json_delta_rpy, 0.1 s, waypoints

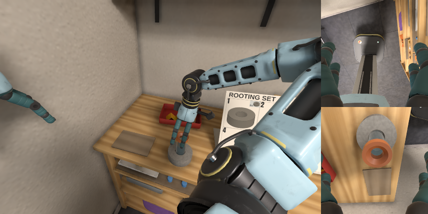R 276 -480 159, 10 2 -99, -21 98 0, 112, tips 19 -79 123, 19 78 124, -19 80 123, -19 -79 123. L 469 -75 371, 0 0 -100, 0 -100 0, 112, tips 19 66 131, 19 -66 131, -19 -66 131, -19 66 131. Base. Head -55 35. Camera 103 -75 580, 47 -67 -58, -82 -57 0

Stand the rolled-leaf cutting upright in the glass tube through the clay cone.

{"right": {"position": {"x": 25.0, "y": -24.8, "z": 24.1}, "rotation": {"roll": 0.3, "pitch": -0.2, "yaw": 0.1}, "grip": 0.98, "thumb": {"thumb_x": 0.0, "thumb_y": 11.2, "thumb_z": 4.7}, "index": {"index_x": 0.0, "index_y": -16.8, "index_z": 6.3}, "middle": {"middle_x": 0.0, "middle_y": -17.3, "middle_z": 6.8}, "ring": {"ring_x": 0.0, "ring_y": 17.3, "ring_z": 6.8}}, "left": {"position": {"x": 0.7, "y": -0.1, "z": 0.0}, "rotation": {"roll": -0.1, "pitch": -0.1, "yaw": 0.0}}, "base": {"forward": 0.5, "left": 0.8, "turn_left": 0.0}, "head": {"pan": 0.6, "tilt": 0.0}}
